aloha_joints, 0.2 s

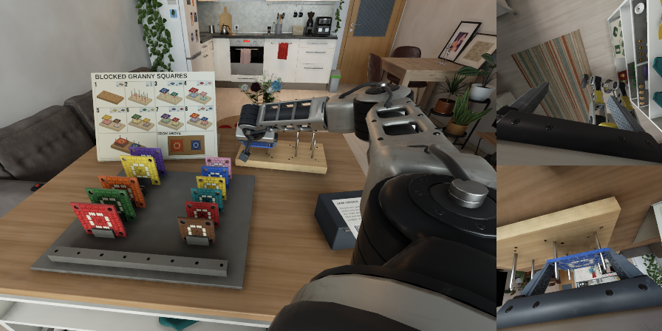R joints 86 77 -102 80 -136 62 85, 478 -649 74, 32 -64 -70, 89 45 0, 97. L joints 114 83 -83 127 -68 112 -132, 290 330 241, 0 0 -100, 0 -100 0, 110. Torso joints 406. Base. Head -53 34. Camera 93 -71 448, 49 -66 -56, -80 -60 0
[1.986, 1.447, -1.452, 2.215, -1.192, 1.954, -2.296, 1.00, 1.496, 1.348, -1.782, 1.398, -2.376, 1.078, 1.491, 0.88, 0.406, 0.000, 0.000, 0.000, -0.932, 0.596]

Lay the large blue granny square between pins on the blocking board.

[1.985, 1.447, -1.452, 2.215, -1.193, 1.954, -2.296, 1.00, 1.454, 1.331, -1.792, 1.376, -2.393, 1.039, 1.531, 0.79, 0.406, 0.000, 0.000, 0.000, -0.930, 0.595]
